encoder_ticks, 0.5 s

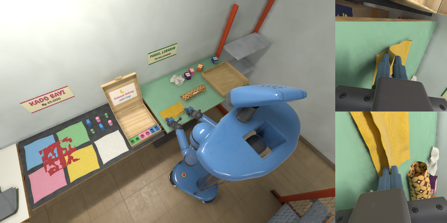R joints -17 -7 97 -22 -38 -62, 558 -121 877, 82 1 -58, 58 0 82, 3. L joints -19 -7 97 -25 -39 121, 555 117 877, 82 0 -57, 57 0 82, 10. Torso joints 745. Base. Camera -110 626 2323, 43 -33 -84, -54 -84 5
1851,1969,3146,1796,1614,1343,3,1836,1967,3148,1765,1607,3421,10,745,0,0,2048

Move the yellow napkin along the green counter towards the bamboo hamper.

1854,1973,3152,1803,1607,1334,18,1838,1972,3153,1772,1599,3411,18,745,0,0,2048
